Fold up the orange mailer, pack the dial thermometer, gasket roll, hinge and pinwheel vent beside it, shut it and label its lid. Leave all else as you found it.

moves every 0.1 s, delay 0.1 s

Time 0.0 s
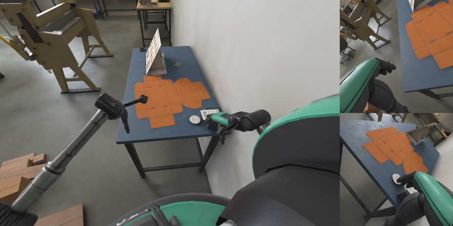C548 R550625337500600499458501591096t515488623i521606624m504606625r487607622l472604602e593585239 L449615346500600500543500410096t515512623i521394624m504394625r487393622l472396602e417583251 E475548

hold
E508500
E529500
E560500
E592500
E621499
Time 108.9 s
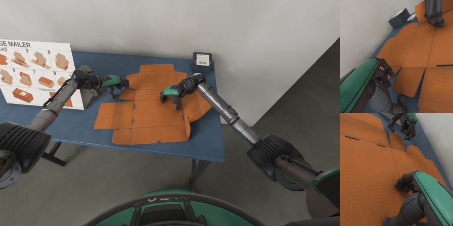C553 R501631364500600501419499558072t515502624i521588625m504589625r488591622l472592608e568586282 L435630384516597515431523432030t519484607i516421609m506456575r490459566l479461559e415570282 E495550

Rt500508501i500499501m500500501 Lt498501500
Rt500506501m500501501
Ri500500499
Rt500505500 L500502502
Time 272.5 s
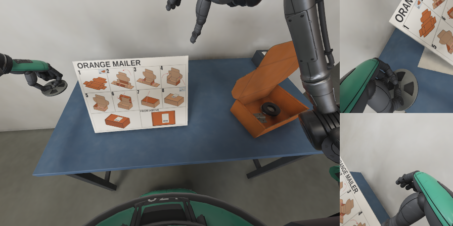C553 R509534356466587537442450564092t515493624i521600626m504600625r487601622l472599605e592563291 L385588353501600502445503417002t517467608i519444609m507455562r490457556l478458551e377546251 E495550

L514449494498498501500
L519451492498498501500e498485501
L524454489497498501500
L529458487497498502500
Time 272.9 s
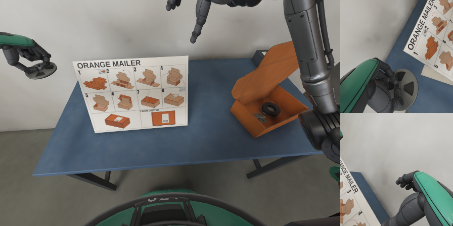C553 R509534356466587537442450564092t515493624i521600626m504600625r487601622l472599605e592563291 L391567351500600501447501415002t517467608i519444609m507455562r490457556l478458551e376540251 E495550

L535464486497498502500
L540469484497498501500
L543477483497498501500
L546484483
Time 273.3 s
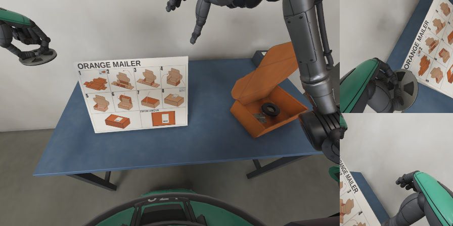C553 R509535356466587537442450564092t515493624i521600626m504600625r487601622l472599605e592563291 L406551345498600496450496413002t517467608i519444609m507455562r490457556l478458551e376537253 E495550

L549490483499499500500
L549496483500499499500
L548502484502499499500
L546506485503499498500e501501503
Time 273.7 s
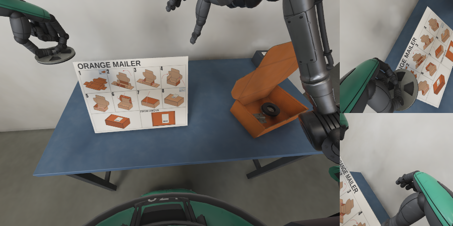C553 R509535356466587537442450564092t515493624i521600626m504600625r487601622l472599605e592563291 L426547337497600495452494412002t517467608i519444609m507455562r490457556l478458551e377537256 E495550

L538507488503499497500
L527505491503500498500
L514503495
L504501498500500499500
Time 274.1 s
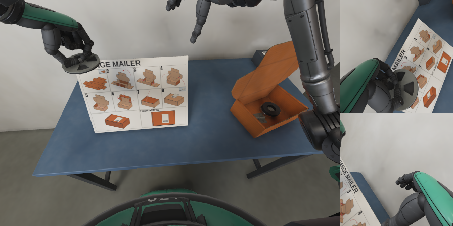C553 R509534356466586537442450564092t515493624i521600626m504600625r487601622l472599605e592563291 L443549332499600500453500412002t517467608i519444609m507455562r490457556l478458551e378537257 E495550

L500499500
hold
hold
hold
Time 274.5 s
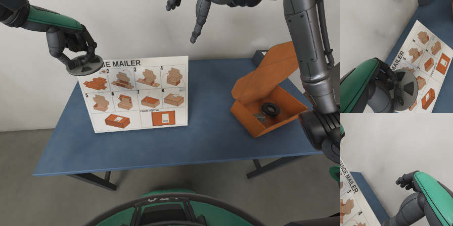C553 R509534356466586537442450564092t515493624i521600626m504600625r487601622l472599605e592563291 L444550332500600500453500412002t517467608i519444609m507455562r490457556l478458551e378538257 E495550

hold
B499496501
B498492503
B497487504
B495483505
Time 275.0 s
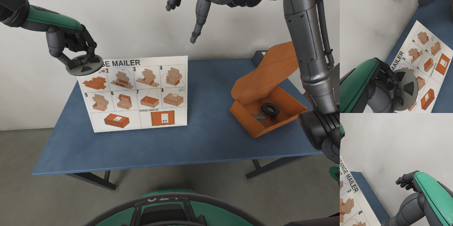C553 R509534356467587537442450564092t515493624i521600626m504600625r487601622l472599605e593563291 L444550332500600500453500412002t517467608i519444609m507455562r490457556l478458551e378538257 E495550

B494479507
B494475508
B493471509
B491468510
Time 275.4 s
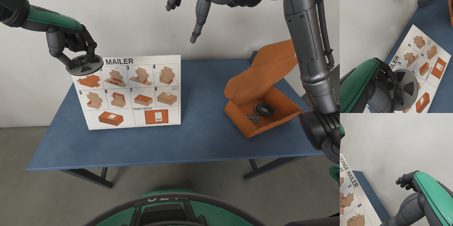C553 R509534356467587537442450564092t515493624i521600626m504600625r487601622l472599605e591563291 L444550332500600500453500412002t517467608i519444609m507455562r490457556l478458551e377538258 E495550

B490464512
B490461513
B490458513
B489455514
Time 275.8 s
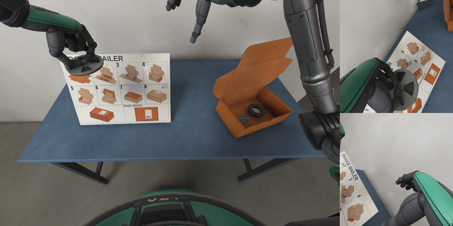C553 R509534356467587537442450564092t515493624i521600626m504600625r487601622l472599605e591563291 L444550332500600500453500412002t517467608i519444609m507455562r490457556l478458551e376538258 E495550

B488452515
B487450516
B486449516
B486447517
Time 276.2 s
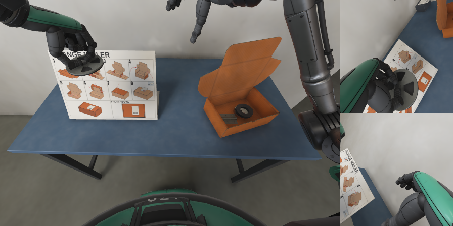C553 R509534356467587537442450564092t515493624i521600626m504600625r487601622l472599605e590563291 L444550332500600500453500412002t517467608i519444609m507455562r490457556l478458551e375538258 E495550

B486445518
B486444518
B486444518
L501499500 B486444518
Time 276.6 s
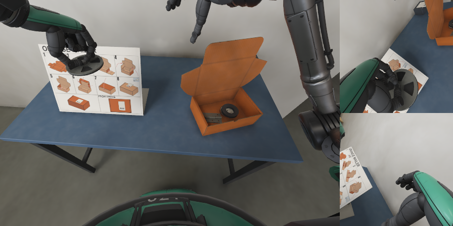C553 R509534356466587537442450564092t515493624i521600626m504600625r487601622l472599605e590563291 L444550332500600500453500412002t517467608i519444609m507455562r490457556l478458551e375538258 E495550

B486443518
B486444517
B486445517
B486446517
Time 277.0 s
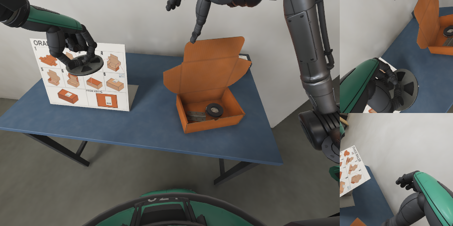C553 R509534356466586537442450564092t515493624i521600626m504600625r487601622l472599605e590563291 L444550332500600500453500412002t517467608i519444609m507455562r490457556l478458551e375538258 E495550

B486446517
B487448517
B487451516
B488453515
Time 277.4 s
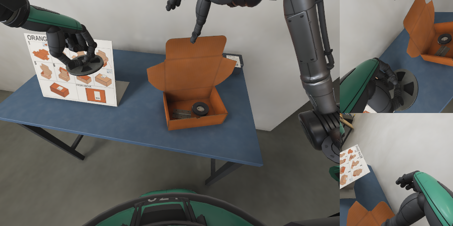C553 R509534356466586537442450564092t515493624i521600626m504600625r487601622l472599605e590563291 L444550332500600500453500412002t517467608i519444609m507455562r490457556l478458551e375538258 E495550

B489455514
B490458514
B490461512
B490465511
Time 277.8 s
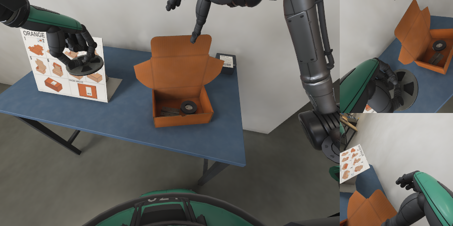C553 R509534356466586537442450564092t515493624i521600626m504600625r487601622l472599605e590563291 L444550332500600500453500412002t517467608i519444609m507455562r490457556l478458551e376538258 E495550

B491468510
B493472509
B494475508
B495480507
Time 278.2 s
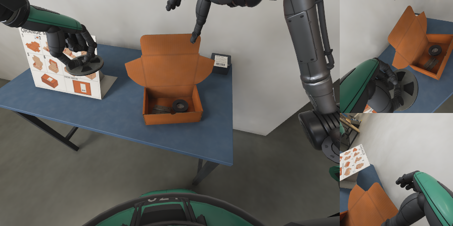C553 R509534356466586537442450564092t515493624i521600626m504600625r487601622l472599605e591563291 L444550332500600500453500412002t517467608i519444609m507455562r490457556l478458551e376538258 E495550

B495484505
B497488504
B498492503
B499496501
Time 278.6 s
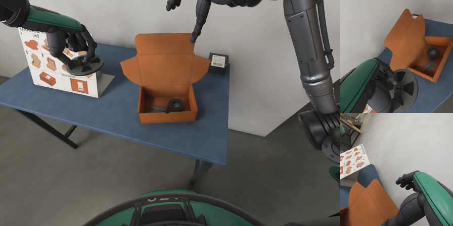C553 R509534356466586537442450564092t515493624i521600626m504600625r487601622l472599605e592563291 L444550332500600500453500412002t517467608i519444609m507455562r490457556l478458551e377538257 E495550

hold
hold
hold
hold
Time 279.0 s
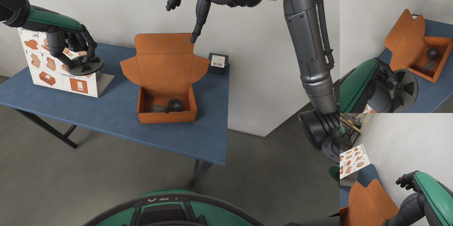C553 R509534356466587537442450564092t515493624i521600626m504600625r487601622l472599605e593563291 L444550332500600500453500412002t517467608i519444609m507455562r490457556l478458551e378538257 E495550

hold
R508502503496502502500t500506501i500496500m500496500r500496500l500496502 L508508503500499500500
R515504508493505505500t500512501i500491500m500490500r500490500l500491504 L516518508500498500500
R522507513490507507500t500513500i500489500m500488500r500489500l500489504 L524527512500498500500
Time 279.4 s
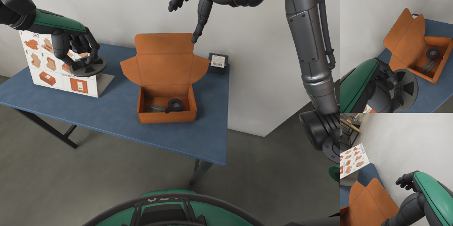C553 R511535357465587535445451567087t516496624i521597626m504598625r487599622l472597606e593563291 L446552333500600500454500411002t517467608i519444609m507455562r490457556l478458551e379538258 E495550

R526508515488508508500t499510500i500490500m500488500r500489500l500489502 L529533514500497500500
R528511517486508508500t499509500i500490500m500488500r500488500l500488501 L531536515500496500500
R529512518486508508500t500511500i500490500m500488500r500488500l500489500 L531536515501496500500
R529514519486508508500t500510500i500490500m500488500r500488500l500491500 L531536515501496500500
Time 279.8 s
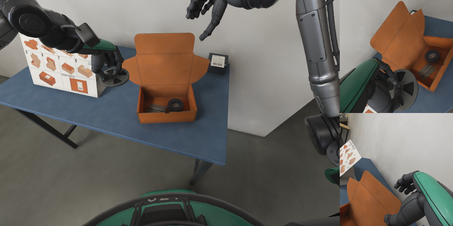C553 R521539363458588523459459582058t515510625i521584626m504582625r487583622l473581610e595564288 L458567339500600499458499409002t517467608i519444609m507455562r490457556l478458551e384545266 E495550

R529516520487509508500t500509500i500490500m500495500r500495500l500497500 L531536515500496500500
R530519521487509507500t500502500i500494500m500495500r500495500l500498500 L531536516500496500500
R530522522486508507500t500503500i500496500r500497500 L531535516501497500500
R529525522486508508500t500502499i500497499m500498499 L530534515501497500500
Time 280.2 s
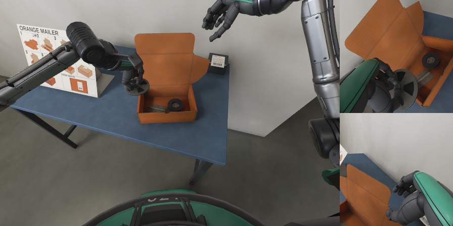C553 R534547371450586510474474593039t515518625i521573626m504573625r487574622l473575610e597565286 L472583346500600499463499407002t517467608i519444609m507455562r490457556l478458551e394554275 E495550

R528527522487509508500t501510498i500494499m500497499 L528532513501497500500e523513514
R526529520487509508500t500501500i500499500m500499500 L522526510501497500500
R523529517488508507500t500505499i500498500m500498500 L515517507
R518525513490507506500t500497501i500503501m500501501 L507508504500499500500
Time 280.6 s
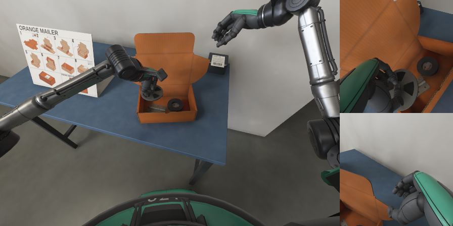C553 R545559380440580500488491599031t515524624i521569625m504570625r487573622l473575610e596566286 L482596351500600500467500406002t517467608i519444609m507455562r490457556l478458551e403559280 E495550

R512518508493505504500i500502500
R506509503496503502500
R502502501t500499500m500501500
hold
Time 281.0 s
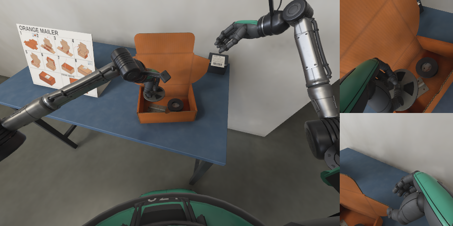C553 R550566383436576496494500600034t515522625i521571625m504571626r487573622l473575610e595567286 L484597352500600500468500405002t517467608i519444609m507455562r490457556l478458551e406561281 E495550

hold
R500500499 L500512506
L500526512
L500536513
L500540510
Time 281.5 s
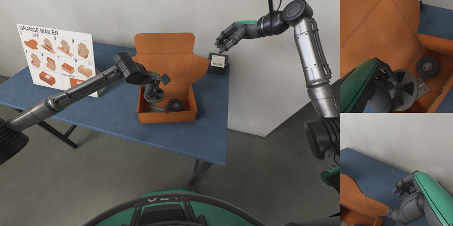C553 R550566383436577496495500600035t515522624i521571625m504572626r487573622l473575610e595567286 L483603355500600500468500405002t517467608i519444609m507455562r490457556l478458551e407562281 E495550

L499542505
L500540501
L500531500e505508496
L501522500e503505498
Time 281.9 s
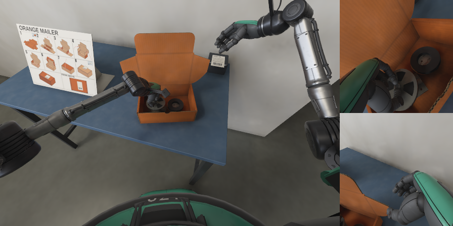C553 R550566383436577496495500600035t515522624i521571625m504572626r487573622l473575610e595567286 L483621358500600499468499405002t517467608i519444609m507455562r490457556l478458551e411568279 E495550

L501516499e503504498
L500513499t502485492i503515490
L500506500t501495497i501506497
Lt500501500i500499500
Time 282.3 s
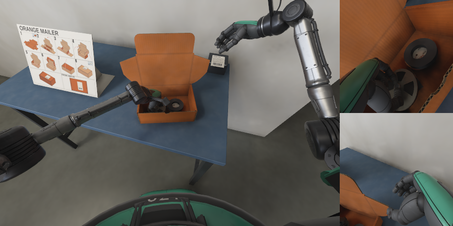C553 R550566383436577496495500600035t515522624i521571625m504572626r487573622l473575610e595567286 L483629358500600500468500405002t517467608i519444608m507455562r490457556l478458551e412571279 E495550

Lt500502500
Lt500503500i500498500
Lt500503500i500497500
Lt500506500i499492500m500501502r500501501l500501501
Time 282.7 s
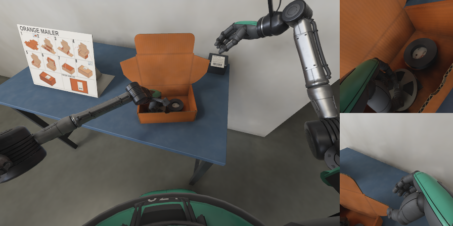C553 R550566383436577496495500600035t515522624i521571625m504572626r487573622l473575610e595567286 L483630358500600500468500405005t517469607i519443608m507455562r490457556l478458551e412571279 E495550

R500499500 Lt500510500i498486499m500501506r500501502
Lt500510501i498486500m500500507r500502506l500501504
Lt500507500i498489500m500500506r500501504
Lt500499500i499496501m499500507r500501508l501501507
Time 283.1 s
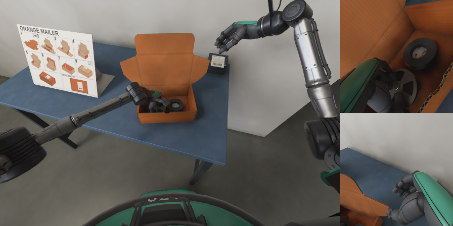C553 R550566383436577496495500600035t515522624i521571625m504572626r487573622l473575610e595567286 L483630358500600500468500405019t517478607i517432607m507456567r490458558l478460552e412571279 E495550

Lt500495498i500504499m499501504r500501505
Lt501487497i502513497m500501500r500500501l501500502
Lt501482494i503518493m500500497r500500497l501500497
L500498500t502484494i503515493l501500497
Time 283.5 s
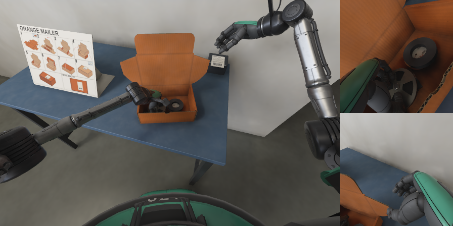C553 R550566383436577496495500600035t515522624i521571625m504572626r487573622l473575610e595567286 L483630358500600500468500405014t517474605i517433606m506457573r490460565l479461559e412571279 E495550

L500486500t500506501i499492504m500500502r500500502l500500502
L500471500t499510502i498489505r500500502l500500502
L500458500t499511503m500500502r500500502
L500452499t500504502i499497501m500500502r500500502l500500501
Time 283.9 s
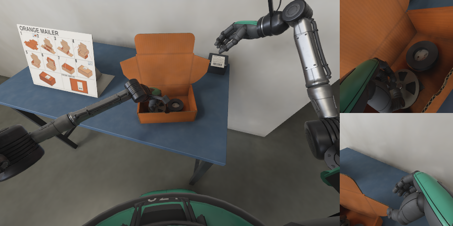C553 R550566383436577496494500600035t515522624i521571625m504572626r487573622l473575610e595567286 L483624358500600500468500405010t518471605i518435607m506457573r490460564l479461558e411569279 E495550

L500451493t500500501e490483506
L500454487e489484504
L501463486e492488502
L501474488e494492501
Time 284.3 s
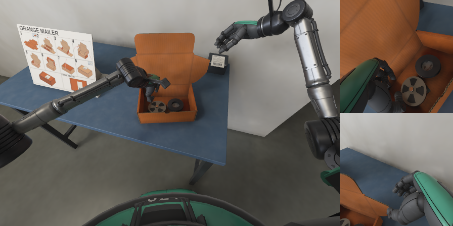C553 R550566383436577496494500600035t515522624i521571625m504572626r487573622l473575610e595567286 L483604355500600500468500405016t517475607i517431608m506457574r490460566l479461559e407563281 E495550

L501486492
hold
hold
hold
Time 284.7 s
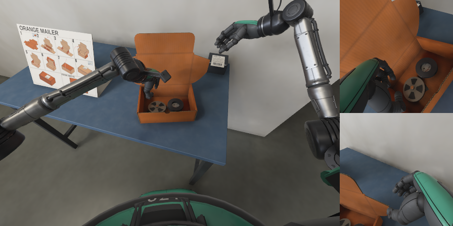C553 R550566383436577496494500600035t515522624i521571625m504572626r487573622l473575610e595567286 L484596352500600500468500405016t517475607i517431608m506457574r490460566l479461559e405560281 E495550

hold
hold
hold
Lt501502504i500497506m500500504r500500501
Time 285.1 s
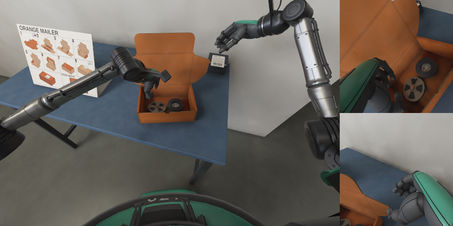C553 R550566383436577496495500600035t515522624i521571625m504572626r487573622l473575610e595567286 L484596352500600500468500405016t517475607i517431608m506457574r490460566l479461559e405560281 E495550

Lt501511513i500485515m499497520r500502512l501502506
Lt500525517i501472516m498476542r498492537l501501525
Lt498532512i503469509m498445545r497461553l497477546
Lt499525504i504480502m499447529r495436541l491443539
